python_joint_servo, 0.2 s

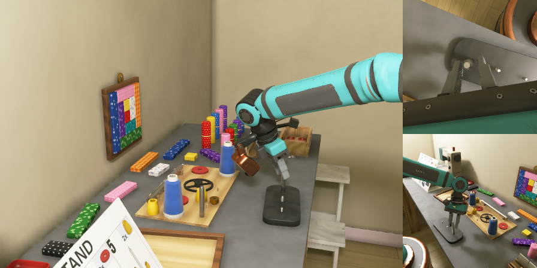R joints 15 -7 118 -23 81 -62, 488 -207 82, -26 -33 -91, -79 61 1, 28. Base. Camera 30 867 572, 54 -78 -31, -82 -57 0
arm.servo_j([0.268, -0.124, 2.051, -0.403, 1.406, -1.082])
arm.gripper.move(0.028)
base.move(0.000, 0.000, 0.000)

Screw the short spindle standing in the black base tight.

arm.servo_j([0.387, -0.171, 2.051, -0.155, 1.304, -1.262])
